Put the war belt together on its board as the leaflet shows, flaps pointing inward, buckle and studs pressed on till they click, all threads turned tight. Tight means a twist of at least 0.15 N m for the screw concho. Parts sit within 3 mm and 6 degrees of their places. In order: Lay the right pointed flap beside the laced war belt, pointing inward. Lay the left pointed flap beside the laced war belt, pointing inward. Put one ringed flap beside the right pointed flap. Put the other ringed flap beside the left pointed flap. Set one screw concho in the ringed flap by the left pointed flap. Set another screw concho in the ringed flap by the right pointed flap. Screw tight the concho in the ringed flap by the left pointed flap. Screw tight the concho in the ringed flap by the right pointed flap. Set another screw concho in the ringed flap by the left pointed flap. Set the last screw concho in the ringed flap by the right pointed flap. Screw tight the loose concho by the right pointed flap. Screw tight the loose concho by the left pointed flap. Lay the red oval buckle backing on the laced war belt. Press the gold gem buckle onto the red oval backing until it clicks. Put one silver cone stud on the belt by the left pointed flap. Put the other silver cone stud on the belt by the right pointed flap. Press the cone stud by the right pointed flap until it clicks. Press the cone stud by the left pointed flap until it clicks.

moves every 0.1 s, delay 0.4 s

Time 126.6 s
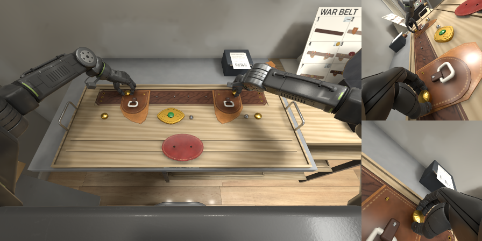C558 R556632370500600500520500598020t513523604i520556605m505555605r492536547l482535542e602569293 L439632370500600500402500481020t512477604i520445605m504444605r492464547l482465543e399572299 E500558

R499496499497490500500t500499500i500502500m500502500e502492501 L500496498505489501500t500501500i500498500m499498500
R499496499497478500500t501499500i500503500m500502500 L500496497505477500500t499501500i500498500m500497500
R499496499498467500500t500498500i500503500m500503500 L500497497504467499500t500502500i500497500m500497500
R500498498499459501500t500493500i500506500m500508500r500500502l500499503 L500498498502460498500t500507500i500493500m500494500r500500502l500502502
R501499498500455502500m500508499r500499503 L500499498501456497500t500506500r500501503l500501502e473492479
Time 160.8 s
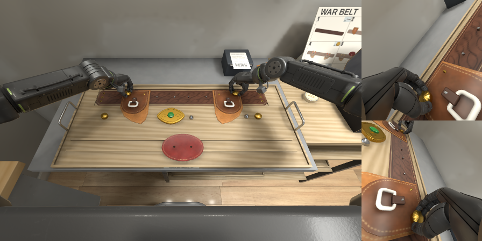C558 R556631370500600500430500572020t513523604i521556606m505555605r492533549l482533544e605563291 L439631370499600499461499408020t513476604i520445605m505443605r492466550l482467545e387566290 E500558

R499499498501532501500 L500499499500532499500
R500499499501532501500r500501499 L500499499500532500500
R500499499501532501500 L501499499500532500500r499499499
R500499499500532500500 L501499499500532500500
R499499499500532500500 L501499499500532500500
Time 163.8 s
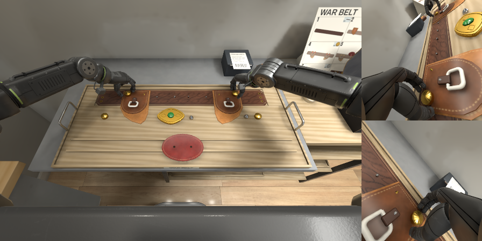C558 R556631370501600496463504593038t513514604i520565605m505564605r491534552l482534548e605562291 L438631370498600504429501430038t512486605i520436605m506435605r492466553l482468548e387565291 E500558

R499498499501453503500l500500501 L500497501502453497500
R498499499500453502500l500499501 L500498501502453498500
R498499499501454502500t500503500i500498500m500497500e462507528 L500499500501454498500t500497500i500503500m500503500
R498501498502460501500t500505500i500496500m500495500 L500500500498459499500t500494500i500505500m500505500
R499501498504468501500t500505500 L500502500496467500500i500505500m500505500
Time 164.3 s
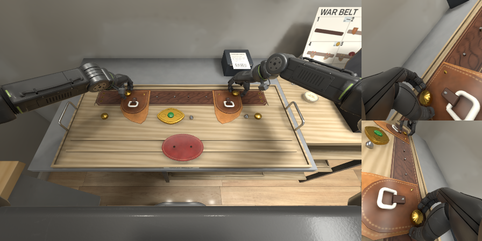C558 R557631370501600496414503552038t513514604i520565605m505565605r491534554l482534549e600567295 L439631370500600504486503401039t512486605i520436605m506435605r492466555l482468550e388567291 E500558

R500501497503480500500t500505500i500496500m500495500 L500502499496479500500t500495500i500505500m500506500
Rt500504500i500496500m500495500 Lt500495500i500505500m500506500
R500500498501496499500t500504500i500496500m500495500 L500500498498496501500t500495500i500505500m500506500
R500500498500500499500t500504500i500496500m500498500 L499500499499500501500t500495500i500505500m500501500e502497503
R500500498500509500500t500499500i500496501m500501500 L499500499499510500500t500497499i500502500m500503499e497494500
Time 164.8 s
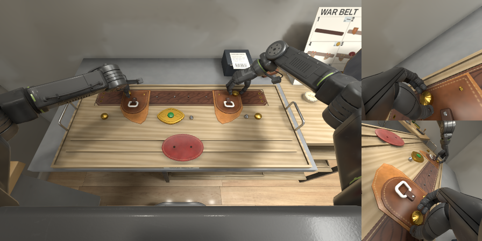C558 R556631370500600499400500497029t513519605i520561605m505560605r491534555l482533550e589570303 L439631370500600502541502409029t513481605i520441605m506440605r492466555l482468550e395571296 E500558

R500500498500519500500t500501499i500501500m500499499 L500500499500520500500t500492498i499504499m499505498r500500499l501499499
R500499499500527500500t501507498i500499499m500496498 L500499498500527500500t501488496i499505498m499507497r500500497l501500498
R500499499500530500500t501513497i499496498m500493498r500500498l501500498 L500499498500530500500t500486496i499506498
R500498499501532501500t501515496i499493498m500492497e524494483 L499499499500531500500t500486496m500507497l501500498
R500498499501532501500r500500498 L499499499500532500500t499486496i499507498r500500498l501500498
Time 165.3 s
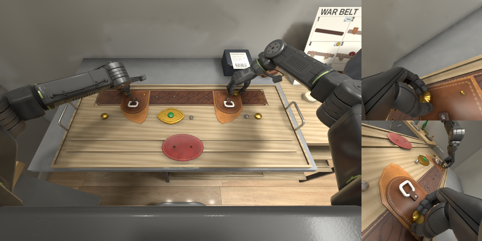C558 R556631370500600500400500497024t512521605i520557606m505557605r491534555l482533550e591570302 L439631370500600500541500409022t513479605i520445606m506444606r492466555l482468550e395570296 E500558

R500498498501532501500t501512497i499494499m499492498r500500498l501500498 L499499499500532500500r500500498
R500499498500531501500t501513497r500500498 L499499499500532499500r500500498l500500498
R500499498500531501500r500500498l500500498 L499499499500531499500
R500499499500531500500m500491497r500500498l500500498 L499499499500531499500r500500498l500500498
R500499499501531500500t501513496r500500498 L499499499501531500500
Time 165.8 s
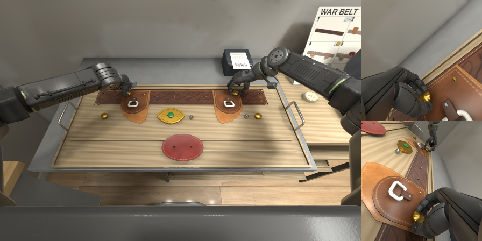C558 R556632370501600500408501539020t513524604i520557605m506557605r491534553l483533548e601567294 L439631370499600500500500400020t513477604i520445605m505444605r492466552l483467547e389568292 E500558

R500499499501531501500e505486498 L500499499501532500500
R500499498501531501500r500501498l500501498 L500499500501532500500r500499498l500499499
R500499499500531501500 L500499500501532499500
R500499499500532501500 L500499500500532499500
R500499499500532501500 L500498499500532499500
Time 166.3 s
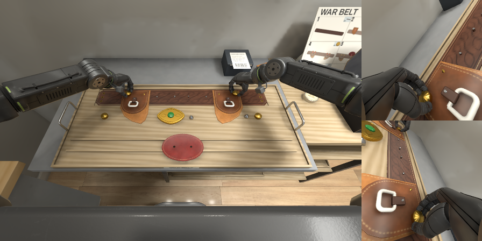C558 R556632370501600500433501574020t513524604i520557605m505557605r492534550l482533545e606563291 L439631370499600499457499410020t513477604i520445605m505444605r492466549l482467545e388565291 E500558

R500499499501532500500r500501499l500501499 L500498499500532500500
R500499499501532500500 L500499499501532500500
R500498499501532500500 L500499499501531499500e517507514
R500499499501532500500t500510497i500495499m500492497r500501499 L501499499500531499500
R501499499500532500500t500512497i499494499e487506512 L501499499500531500500
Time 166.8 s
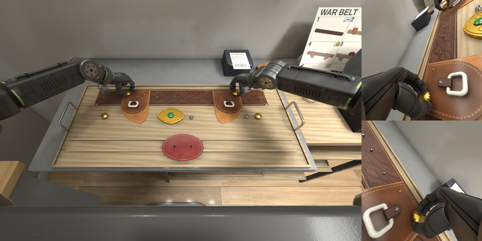C558 R556632370500600500472500596020t513524604i520557605m505557605r492535548l482534544e606562291 L439632370499600499422499437020t513477604i520445605m505444605r492465548l482466544e390568293 E500558

R501499499500532500500t499511497i499495499 L501499499500532500500
R501499499500531500500t499509498i499496499m499493498 L501498499500532500500
R501499499500529500500t500507498i500497499m499495498 L501498499500530500500t499490497i499505498m500506498r500499499l500499499
R501498499500520500500t500502500i500499500m500498500 L501498499500520500500t500496499i500502499m500502499l500499500
R501498499500509500500t501500500i500501500m501501500 L501498498500509500500t500501500i500499500m500499500r500501500l500500501
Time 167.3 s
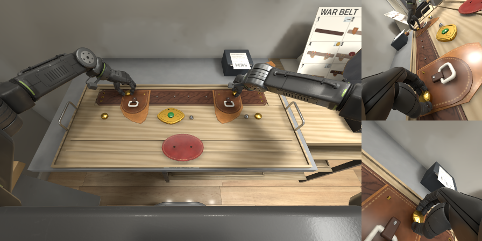C558 R556632370500600500521500598021t513523604i520557605m506557605r492536547l482535543e602565294 L439632370500600500402500481020t513477604i520445605m505444605r492465548l482466544e398570299 E500558

R501497499499496500500t500499500i500502500m501502500 L501497498503495501500t500501500i500498500m500498500r500501501l500501501
R500496499497484500500t500499500i500502500m500502500e505494497 L501496497505484500500t500501500i500498500m500498500
R500496499497472500500t500499500i500503500m500503500e510489494 L501496497505472500500t500501500i500497500m500497500
R500497499498463501500t500495500i500506500m500506500r500499501l500500501 L500497498503463498500t500505500i500494500m500494500r500500501l500500501e468494476
R500499498499457501500t499494500m500506500l501498502 L500498498501457498500t499506500i500493500m500494500r500500503l501501503
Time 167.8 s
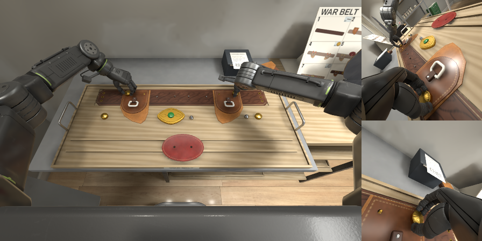C558 R556631370500600500545500589023t513521605i520557605m506557606r492536547l482535543e599567296 L439631370500600500400500507023t513479605i520444605m505443605r492465548l482466544e404571303 E500558

R500499499500454502500m499504500r500498505l500499504 L500499499501454497500r500501503
R501500499500453502500r500499504l500499503 L501499498501454497500r500502503l500500502
R501499499501453502500 L501499498501454497500r500500504l500500501
R501498500501454502500t500499500r500500502l500499504 L501498498501454496500l500500501
R501498500501454502500 L502498498501454496500l500500501
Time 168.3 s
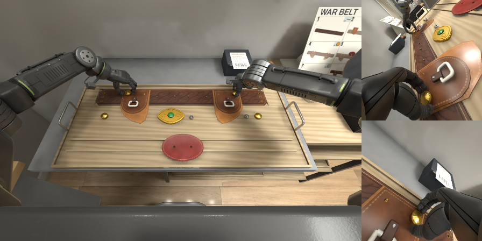C558 R556631370501600496502504600035t513516605i520564605m506564606r492535548l482534544e604563293 L439631371498600504407500463035t513484605i520437605m505437605r492466550l482467546e392568294 E500558

R500498501501454503500r500500502 L502498498501454496500r500500501l500500501
R499498500501454503500r500500502 L501498500502454497500r500500501l500500501
R499498500501453503500 L500498501502453497500l500500502e507510505
R498498499501453503500r500500502 L500498501502453498500
R498499499501453503500 L500498500502453498500
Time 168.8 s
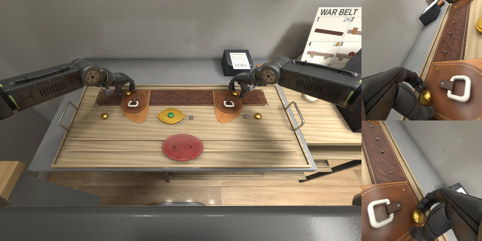C558 R557631370502600496435504576038t512514605i520564605m505565606r492534553l482532550e605563292 L439631370499600503455502411038t512486604i520435605m505436605r492466555l482467548e387565290 E500558

R498499499501454503500t500503500i500497500m500496500 L500499500501454498500t500497500i500502500m500503500
R499501498502460501500t500506500i500495500m500494500 L500501500498459499500t500495500i500504500m500505500
R499502497503468500500i500495500 L499503499495467500500t500495500i500504500
R500502497503480500500t500505500i500495500m500494500 L500502499496479500500t500495500i500504500m500505500
R500501498t500505500i500495500m500494500 Lt500496500i500504500m500505500
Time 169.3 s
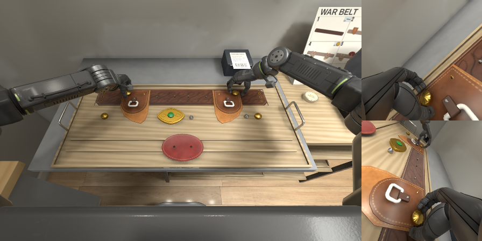C558 R556631370500600497404501527038t512514605i520564605m505564606r492534555l482532550e595569299 L439630370500600504512504401038t512486604i520435605m505436605r492466555l482467550e390569293 E500558

Rt500505500i500495500m500496500 Lt500496500i500504500m500505500
Rt500505500i500494500m500499499 Lt500496500i500504500m500499500
Rt500504498i499498499m500496498 Lt500496500i500499500m500499500
Rt501510497i499496498m500493497r500500498l501501499 Lt500498499i500501500m500502499
Rt501514496i499495498m500491497l501501498 Lt501494498i499504499m500506498r500500499l501500499
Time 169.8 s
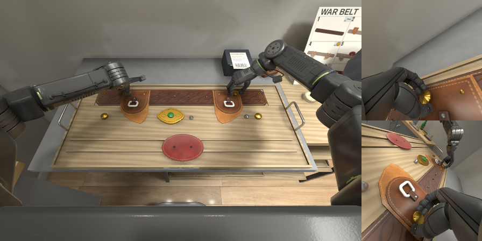C558 R556631370499600500400499492023t513521605i520557606m505557606r492534556l482532550e588570303 L439631370500600501546501411025t513479605i520441605m505442605r492466555l482467550e396572296 E500558

R500499499500501500500t501510498i499495499m500492498r500500497 L500500499499502500500t501491497i499507499m500507498r500500497l501500498
R500499498500510500500l501500498e508496496 L500500499499510500500e496495499
R500499498500519500500r500500498l500500498 L500499499500519500500t501491498l501500498
R501499498500527500500t501511497r500500498l500500498 L500499499500527500500t501490498r500500498l500500498
R501499498500530500500t501512496r500500498l500500498 L500499499500530500500r500500498
R501499498501531500500t501514496i499494498m499492497r500500498 L500499499500531500500i499506498r499500498l500500498
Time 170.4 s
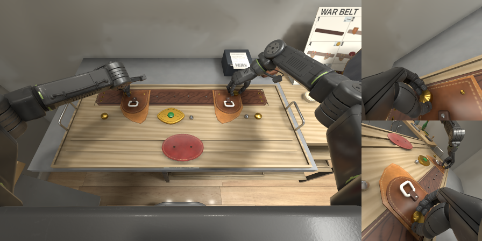C558 R556631370500600500400500493021t513523605i520555605m505557606r492534553l482533548e589570303 L439631370500600500545500411021t513476604i520442605m505443605r492466554l482467549e396571296 E500558

R501499499501532501500t501514496i499493498m499491496r500500498l500500498 L501499499500531500500t500489497m500506498r499500498
R501499499501532501500r500500498 L501499498500531500500r500500498l500499498
R501499499500532501500r500501498l500501498e516489488 L500499498501531500500t501488496r500499498e492491494
R501499499500532501500 L500499498500531499500i499507498r500499498l500499498
R501499498500532501500 L501499499500531499500t502487496m500507498
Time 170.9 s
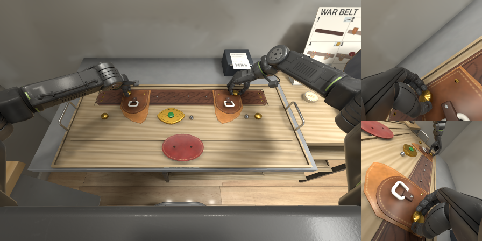C558 R556632370501600500404501530020t513523604i520555605m505557606r492534550l482533545e599568296 L439631370499600500509500400021t513476604i520443605m505444605r492466551l482467546e390569292 E500558

R501499498500531501500t500514496r499501499l500501499 L501499499500531500500r500499499l500499499
R501499498501531501500 L501499499501531500500
R501499498501531500500 L501499499501532500500r500499499
R501499498501531500500 L501499499501532500500
R501499499500531500500 L502499499500532500500
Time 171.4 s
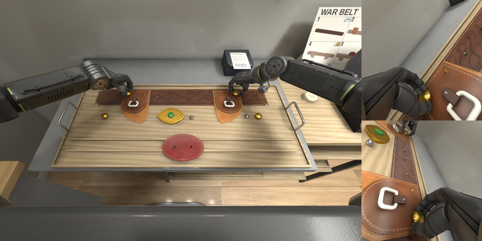C558 R556632370501600500427501569020t513523604i521555605m504556605r492535548l482534543e605563291 L439631370500600499465499406020t512476604i519443605m505444605r492466548l482466543e388565291 E500558

R501499499500532501500 L502499499500532500500
R501499499501532501500 L502499498500532499500
R501499499501532500500e494506505 L502499498500532499500
R501498499501532500500 L502499498500531499500
R501498499501532500500 L502499498501531500500
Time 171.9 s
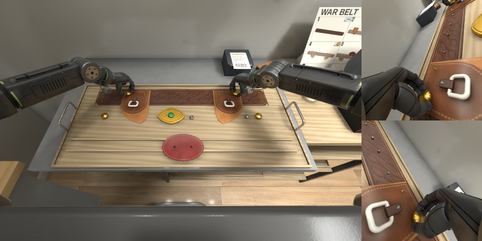C558 R556632370500600500463500593020t513524604i521555605m504557605r491535547l482535543e606561291 L439631370499600500428499430020t513476604i519443605m505444605r492465547l482465543e390566292 E500558

R501499499500532500500 L502499498501532500500
R502499499500531500500 L502499498500532500500t500486496r500499500
R501499499500531500500e484504514 L502499498500532500500
R502499498500530500500t499510497i499494498m501494498 L502499498500530501500t500490497i500505499m500504498
R501498498500521500500t499504499i499498499m500498499 L502498498500521501500t500496499i500501500m500501500r500501500
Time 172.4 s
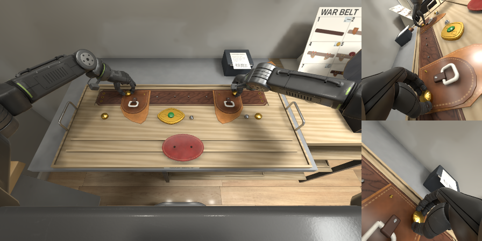C558 R556632370500600500508500600020t513523604i521555605m504556605r491535547l482535543e604564293 L439631370500600500405500468020t513476604i519443605m505444605r492465547l482465543e396570297 E500558

R501498498500509500500t500499500i500501500m500501500 L501498498500509501500t501500500i500499500m500499500
R501497499499495500500t500499500i500502500m499501500 L501497498503495501500t500501500i500498500m500498500e493497498
R501496499497484500500t500499500i500502500m500502500 L501496497505484500500t500501500i500497500m500497500
R501496499497472500500t500498500i500502500m500503500 L501497497505472500500t500501500i500497500m500497500
R501497500498463500500t500495500i500506500m500506500r500500501l500499501 L500498498503463499500t500505500i500494500m500494500r500500501l500500501
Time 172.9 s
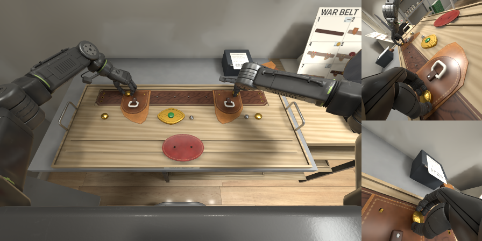C558 R556632370500600500545500589021t513522604i521556605m505557605r491535547l482535543e599566296 L439631370500600500400500506022t513478604i520443605m505445605r492464547l482465543e405571303 E500558

R500498500500457501500t500493500i499506500m500506500r500499504e514490489 L500499498501457498500t500507500m500494500r500502502l500501503
R500499499500454502500r500499503l500499503 L500499499501455497500r500501505e475489480
R500499499500453502500m501502500r500499506 L500499499501454497500t500503500l501501504
R500499499500453502500l501499505 L500499498501454497500r500500503l500500503
R501498500501454502500 L501498498501454497500r500500502
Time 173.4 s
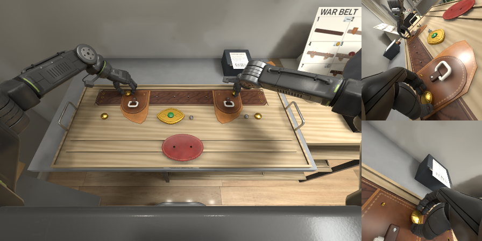C558 R556631370501600496509504600033t513517604i521563605m504563605r491535549l482534543e603563294 L439631371498600504405500469034t513483605i520437605m505438605r492465548l482465544e394570295 E500558

R501498501501454503500r500500502l500500502 L502498498501454496500r500500502
R501498501501454503500l500500502 L502498498501454496500r500500503l501501502
R500498500501454503500 L501498499502453497500
R499498499501453503500 L500498500502453497500
R498498499501453503500 L500498501502453497500i500500501
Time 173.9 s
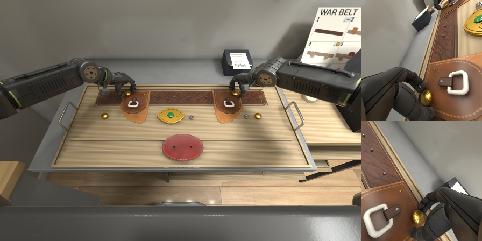C558 R556631370501600495452505587038t513514604i520564605m505565605r491534554l482533548e605561292 L439631370498600504438502421038t513486604i520436605m505436605r492466553l482466548e387564290 E500558

R498499499501453503500 L500498501502453498500e516513513
R499500499501454502500t499503500i500497500m500497500 L500499501501454498500t500497500i500502500m500502500
R499501498503460501500t499505500i500495500m500495500 L499501500498459499500t500495500i500505500m500505500
R499501498504468501500i500495500m500495500 L499502500496467500500t500495500i500505500
R499502497503480500500t500504500i500495500m500495500 L500502499496479501500t500495500i500505500m500505500
